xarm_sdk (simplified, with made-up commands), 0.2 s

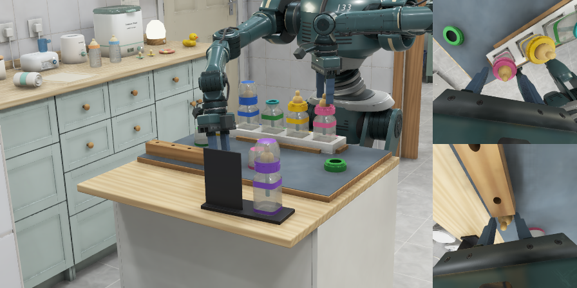R 661 -48 845, 19 23 -95, -98 7 -18, 38. L 377 123 974, 0 -1 -100, -70 -72 1, 68. Base. Camera 2009 924 1401, -77 -56 -30, -58 81 -4
right.set_servo_cartesian([661.0, -47.9, 844.9, -169.3, 13.7, -91.6])
right.set_gripper_position(294)
left.set_servo_cartesian([377.3, 123.4, 973.6, 179.6, -0.2, -44.3])
left.set_gripper_position(524)
base.move(0.0, 0.0, 0.0)

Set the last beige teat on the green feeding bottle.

right.set_servo_cartesian([661.0, -48.0, 841.0, -169.3, 13.7, -91.6])
right.set_gripper_position(186)
left.set_servo_cartesian([387.4, 131.2, 1015.3, 179.6, -0.2, -37.2])
base.move(0.1, 0.1, 0.0)
